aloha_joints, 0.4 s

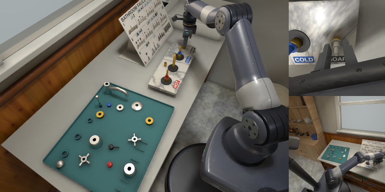R joints 47 70 34 0 77 -68, 501 -476 75, -1 1 -100, 35 -94 -1, 26. Torso joints 498. Base. Camera 250 404 749, 31 -50 -81, -86 -51 -2
[0.826, 1.216, 0.591, 0.004, 1.347, -1.179, 0.24, 0.498, 0.000, 0.000, 0.000]

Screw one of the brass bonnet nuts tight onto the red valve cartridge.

[0.824, 1.148, 0.583, 0.004, 1.423, -1.177, 0.24, 0.498, 0.000, 0.000, 0.000]
